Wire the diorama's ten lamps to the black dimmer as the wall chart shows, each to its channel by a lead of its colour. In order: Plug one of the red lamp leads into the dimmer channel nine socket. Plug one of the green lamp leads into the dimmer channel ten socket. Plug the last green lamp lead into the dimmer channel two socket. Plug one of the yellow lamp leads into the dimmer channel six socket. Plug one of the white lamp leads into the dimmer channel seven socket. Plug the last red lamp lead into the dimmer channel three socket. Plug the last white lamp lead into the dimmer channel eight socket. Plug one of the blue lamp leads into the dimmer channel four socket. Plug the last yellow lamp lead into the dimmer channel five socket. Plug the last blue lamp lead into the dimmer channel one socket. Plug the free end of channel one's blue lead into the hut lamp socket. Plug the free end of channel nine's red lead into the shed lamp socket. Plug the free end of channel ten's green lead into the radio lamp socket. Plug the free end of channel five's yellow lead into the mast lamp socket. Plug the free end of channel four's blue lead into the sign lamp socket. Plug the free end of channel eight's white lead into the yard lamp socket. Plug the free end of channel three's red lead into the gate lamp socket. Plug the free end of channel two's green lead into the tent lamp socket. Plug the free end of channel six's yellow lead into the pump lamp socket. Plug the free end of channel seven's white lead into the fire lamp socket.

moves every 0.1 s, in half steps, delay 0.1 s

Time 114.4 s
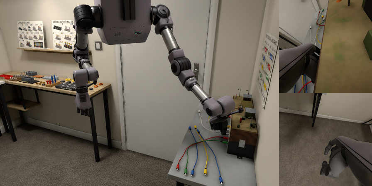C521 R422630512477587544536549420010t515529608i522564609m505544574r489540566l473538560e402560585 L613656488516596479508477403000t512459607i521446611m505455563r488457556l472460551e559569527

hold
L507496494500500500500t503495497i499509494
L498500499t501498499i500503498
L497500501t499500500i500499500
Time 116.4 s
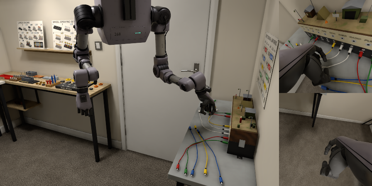C521 R422630512477587544536549420010t515529608i522564609m505544574r489540566l473538560e402560585 L593637513480594473412471463010t515471608i522436610m505456574r489460566l473462559e533586587

L443494566514570503500
L442494568514568503500
L440494569515568506500
L438494573515566506500
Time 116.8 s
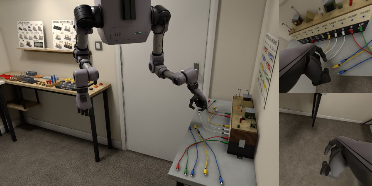C521 R422630512477587544536549420010t515529608i522564609m505544574r489540566l473538560e402560585 L582636526471596493404471503010t515471608i522436610m505456574r489460566l473462559e528583600

L438494575514566507500
L438494575514566507500
L438492575514566509500
L437490577514566509500
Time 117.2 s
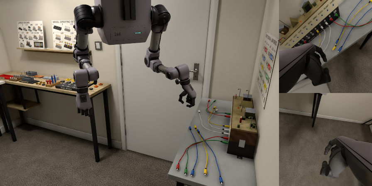C521 R422630512477587544536549420010t515529608i522564609m505544574r489540566l473538560e402560585 L568634543470594518417465544010t515471608i522436610m505456574r489460566l473462559e520575615

L442488576512564509500
L447486568509558510500
L453488562509550510500
L465490547507538509500
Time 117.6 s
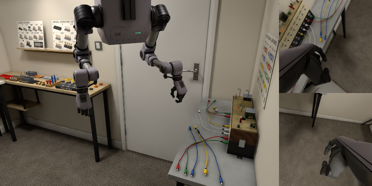C521 R422630512477587544536549420010t515529608i522564609m505544574r489540566l473538560e402560585 L555631562480589541452455575010t515471608i522436610m505456574r489460566l473462559e511563629

L476494530504526506500
L488496515501514503500
L496498505
hold
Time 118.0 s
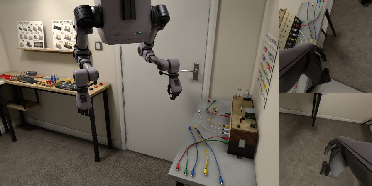C521 R422630512477587543536549420010t515529608i522564609m505544574r489540566l473538560e402560585 L550630567484587546466452581010t515471608i522436610m505456574r489460566l473462559e509560632

hold
B500500501
B498503507
B495508518
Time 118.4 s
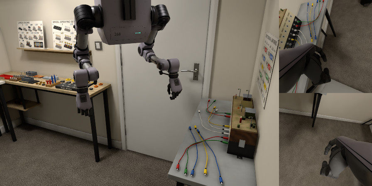C521 R422630511477587543536549421010t515529608i522564609m505544574r489540566l473538560e402560585 L551630568484587546466452581010t515471608i522436610m505456574r489460566l473462559e510560633

B491514532
B488520545
B485525556
B482528563
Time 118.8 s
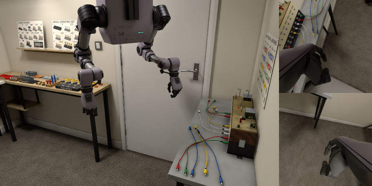C521 R430630512474587541543549424010t515529608i522564609m505544574r489540566l473538560e404560584 L553630579480587544459452577010t515471608i522436610m505456574r489460566l473462559e507560640

B479530570
B478531574
B479532576
B479532575
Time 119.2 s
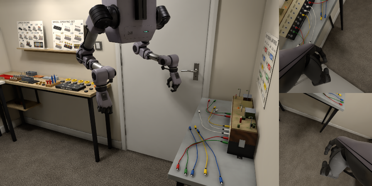C521 R451630518465587534559549436010t515529608i522564609m505544574r489540566l473538560e410560581 L555630612470587538442452566010t515471608i522436610m505456574r489460566l473462559e495560662

B480530570
B481528565
B484524557
B488519545
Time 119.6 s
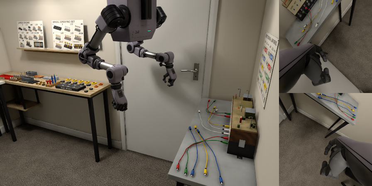C521 R467630525459587527570549448010t515529608i522564609m505544574r489540566l473538560e414560580 L552630637463587532431452554010t515471608i522436610m505456574r489460566l473462559e485560674

B491515534
B494509521
hold
hold
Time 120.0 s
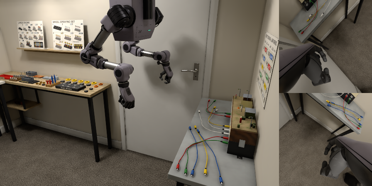C521 R475630531456587522575549456010t515529608i522564609m505544574r489540566l473538560e416560580 L547630651460587528426452546010t515471608i522436610m505456574r489460566l473462559e477560680

hold
hold
R504502499
R525506495502498496500
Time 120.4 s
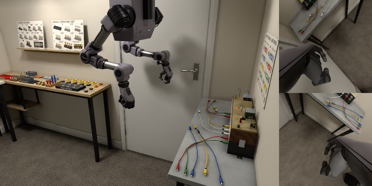C521 R475630531456587522575549456010t515529608i522564609m505544574r489540566l473538560e416560580 L547630651460587528426452546010t515471608i522436610m505456574r489460566l473462559e476560680

R555514492505494489500
R594522485509490482500
R627532477510488476500
R652534467511486473500
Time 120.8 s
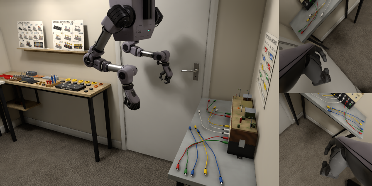C521 R490634529464590525582543462010t515529608i522564609m505544574r489540566l473538560e429572575 L547630651460587528426452546010t515471608i522436610m505456574r489460566l473462559e476560680

R668536463513484472500
R672534458511486473500
R676534453510488472500
R677530448509492474500
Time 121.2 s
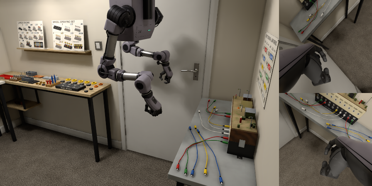C521 R521641522476593529591531474010t515529608i522564609m505544574r489540566l473538560e449583565 L547630651460587528426452546010t515471608i522436610m505456574r489460566l473462559e476560680

R672524444510496476500
R669520439509500477500
R648516436508504483500
R624512440507508486500
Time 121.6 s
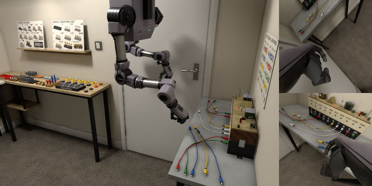C521 R560647510491593536596517480010t515529608i522564609m505544574r489540566l473538560e478587547 L547630651460587528426452546010t515471608i522436610m505456574r489460566l473462559e476560680

R599510447505510489500
R570520460503510493500
R541526472502508496500
R517532486
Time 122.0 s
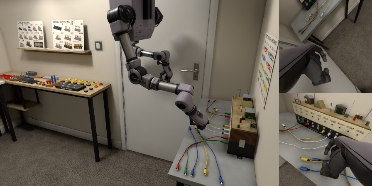C521 R583649499500591541596511475010t515529608i522564609m505544574r489540566l473538560e498581533 L547630651460587528426452546010t515471608i522436610m505456574r489460566l473462559e476560680

R504530495
R498520501497502499500
R497508499
hold
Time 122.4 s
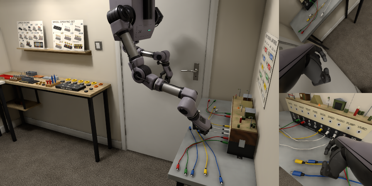C521 R585655498502591541596510473010t515529608i522564609m505544574r489540566l473538560e502579530 L547630651460587528426452546010t515471608i522436610m505456574r489460566l473462559e476560680

hold
hold
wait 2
R500518524i500499500
R500534546t501503499i500497499m500500499r500500499l500500499
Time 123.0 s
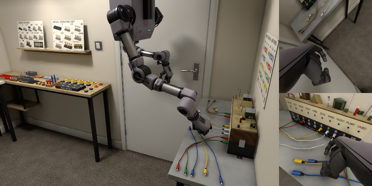C521 R585655498502591540596510473010t515529608i522564609m505544574r489540566l473538560e502579532 L547630651460587528426452546010t515471608i522436610m505456574r489460566l473462559e476560680

R500542550501502502500t500501500i500499500m500500501
R502534535t500502500i500498500m500500501
R508522519t500505498i499496498m500500498r500500498l500500498
R510508508t500499500i500499500m500500499r500500501l500500501
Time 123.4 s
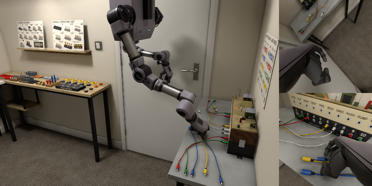C521 R585663507501591541595511472007t516531608i522561609m505544574r489540565l473538559e504579536 L547630651460587528426452546010t515471608i522436610m505456574r489460566l473462559e476560680

R514498500t500499501i500502501m500500501l500500501
R514500500
R514500500m500500501
R514500500
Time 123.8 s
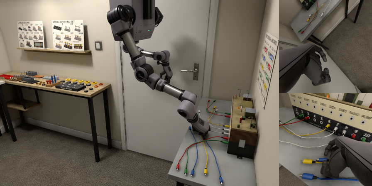C521 R588664507502591541595511472007t516531608i522562609m505544574r489540566l473538560e507578535 L547630651460587528426451546010t515471608i522436610m505456574r489460566l473462559e476560680

R507504496
R498506489
R495508486
R498510489
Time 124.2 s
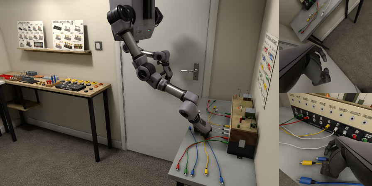C521 R589664506502591541595511472007t516531608i522562610m505544575r489540566l473538560e510576532 L547630651460587528426452546010t515471608i522436610m505456574r489460566l473462559e476560680

Rt498500500
hold
R496508498t496502500
hold
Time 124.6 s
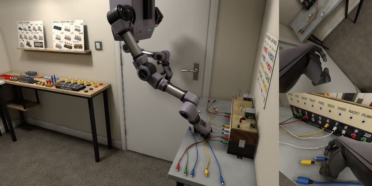C521 R589665505502591541595511472008t518529608i522562609m505544575r489540566l473538560e510576532 L547630651460587528426451546010t515471608i522436610m505456574r489460566l473462559e476560680

Rt495502501
hold
Rt494503501
Ri500502502
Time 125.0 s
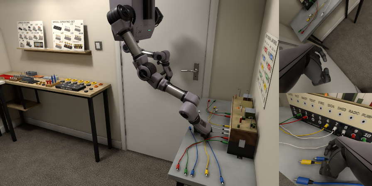C521 R590665505502591541595511472009t518529608i522561609m505544575r489540566l473538560e510576532 L547630651460587528426451546010t515471608i522436610m505456574r489460566l473462559e476560680

Rt494504501
hold
Rt497501500i500498501
R496512498t498500500i500495500
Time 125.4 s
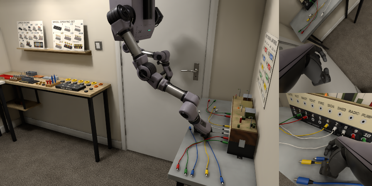C521 R589665505502591541595511472008t517529609i522562609m505544575r489540566l473538560e510576532 L547630651460587528426451546010t515471608i522436610m505456574r489460566l473462559e476560680

Rt498500500
R492514498500500500500i500495500
R492512498i499496501
Ri500496501
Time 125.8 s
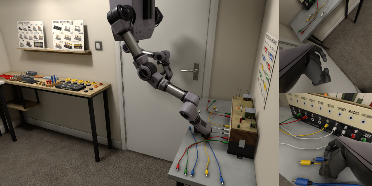C521 R590665505502591541595510472008t519527608i522556609m505544575r489540566l473538560e511576531 L547630651460587528426452546010t515471608i522436610m505456574r489460566l473462559e476560680

Ri500496501
Ri500496500
Ri500496500
Ri500496500
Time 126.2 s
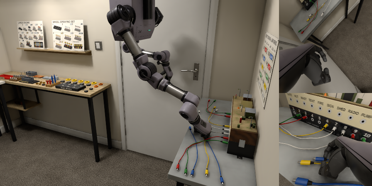C521 R590665505502591541595510472004t519528608i521551609m505544575r489540566l473538560e511576531 L547630651460587528426452546010t515471608i522436610m505456574r489460566l473462559e476560680

Rt497505499i500498499m500500499r500500499
Rt497509498i500495497m500500497r500500497l500500498
R494502499t497513496i499492495
R495480496m500500497r500500497l500500497
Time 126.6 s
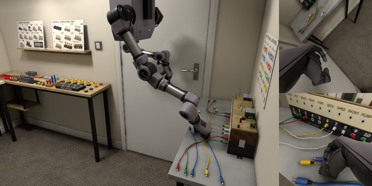C521 R590665505502591541595510472003t519529608i521550609m505544573r489541564l473538558e510576532 L547630651460587528426452546010t515471608i522436610m505456574r489460566l473462559e476560680

R493456490500506500500t498512496m500500497r500500497
R481438479503522501500i499492495m500500497r500500497l500500498
R464442476505538504500t502509497m500500497r500500497l500500498
R450464476504552507500i500491494m500500497r500501497l500500498
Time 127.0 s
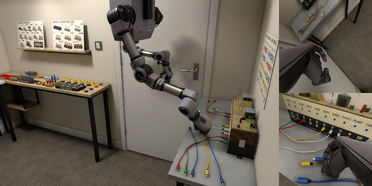C521 R588657503505591541593511465000t515534607i521549609m505544569r489541561l473538556e503580536 L547630651460587528426452546010t515471608i522436610m505456574r489460566l473462559e477560680

R448488480504558507500t502510497m500500497l500501498
R444496482506562508500m500500497r500501497l500501498
R443498480506562508500
R444498482504562507500i499490493m500501498r500501498l500501498
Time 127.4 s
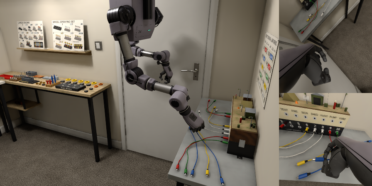C521 R577652498517590540571517432000t514534608i521549609m505544565r488542558l473539553e490585545 L547630651460587528426451546010t515471608i522436610m505456574r489460566l473462559e477560680

R446498484503562508500
R446498484504562509500
R446498481504562509500
R446498481506562508500
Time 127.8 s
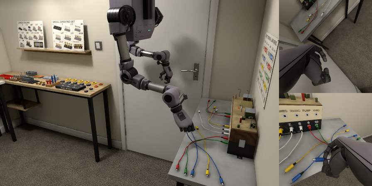C521 R564651493529590531527524407000t514535608i521549609m505545564r488543556l472540551e481587553 L547630651460587528426451546010t515471608i522436610m505456574r489460566l473462559e476560680

R447498483504562507500
R446498484503562508500
R446498484504564509500
R447498483504564509500
